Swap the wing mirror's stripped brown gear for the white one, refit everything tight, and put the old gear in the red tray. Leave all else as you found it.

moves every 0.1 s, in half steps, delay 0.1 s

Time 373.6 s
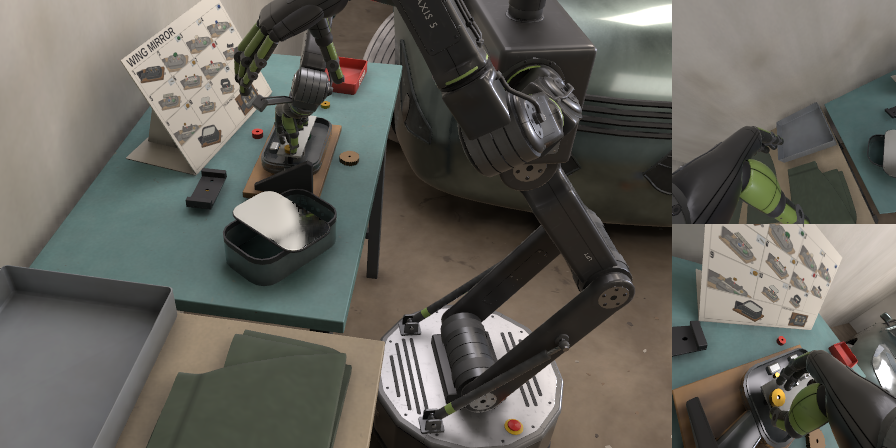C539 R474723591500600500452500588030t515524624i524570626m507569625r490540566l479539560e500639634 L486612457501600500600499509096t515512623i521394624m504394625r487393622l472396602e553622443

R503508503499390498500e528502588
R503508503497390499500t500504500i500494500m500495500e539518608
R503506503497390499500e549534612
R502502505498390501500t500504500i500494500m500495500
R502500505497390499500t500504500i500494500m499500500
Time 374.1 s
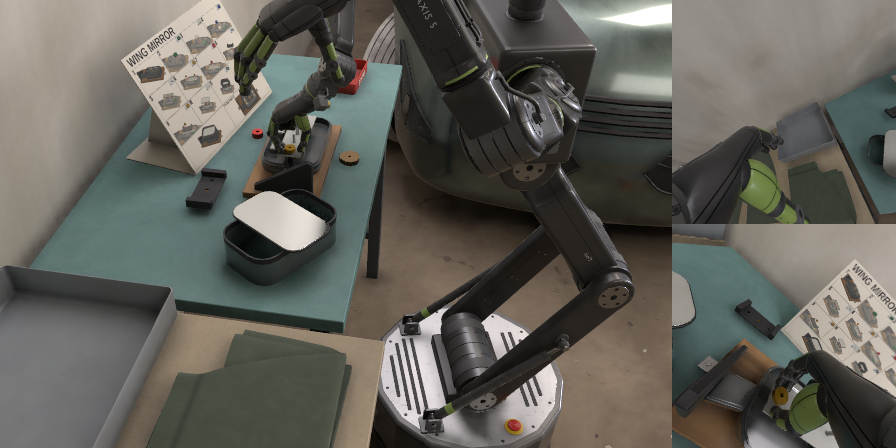C539 R474725591500600501400500503024t515527624i524565626m507566625r490540566l479539560e509640657 L486612457501600500600499509096t515512623i521394624m504394625r487393622l472396602e553622443

R503500503497396499500t500504500i500498499m500501500
R501498502497434499500i499498499m500501500
Rt500504500
R501496502498498501500t500502499i499496499m500498499
Rt501510497i499492498m500494498r500500498l500501498
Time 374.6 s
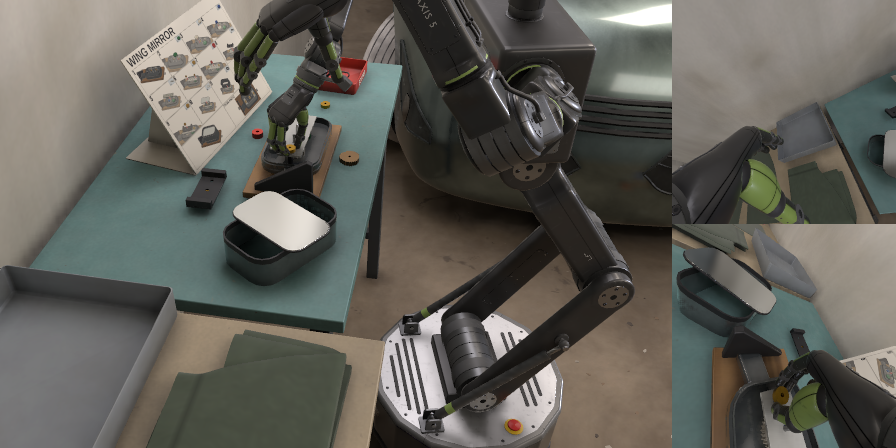C539 R475725591500600501422501437020t515531624i524565626m506567626r490540566l479539560e517636667 L486612457501600500600499509096t515512623i521394624m504394625r487393622l472396602e553622443

R499498503t502518494i499488497m500490496r500500497l501500497
R499498503500506500500t502521492i498487496m499488495l501500497
R501498502500542500500r500500497l501501497e491518495
R501498502500586500500m499489496r500500497l501501497
R500498500500608500500
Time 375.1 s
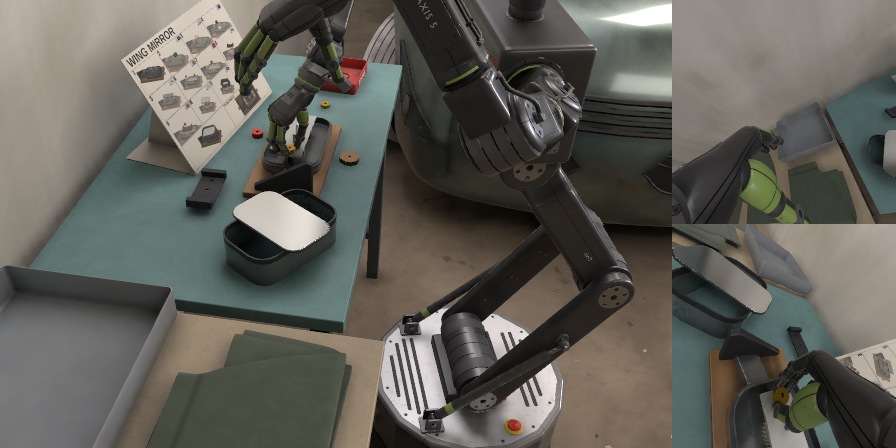C539 R475725591500600501415500447016t516533624i524562625m506565625r490540563l479539556e517638667 L486612457501600500600499509096t515512623i521394624m504394625r487393622l472396602e553622443

R500498500501612502500r500500497l500500498e446520428
R500498500503612501500
R498498501503612501500r500501497l500500498
R499496503503612501500
R499496503503612501500
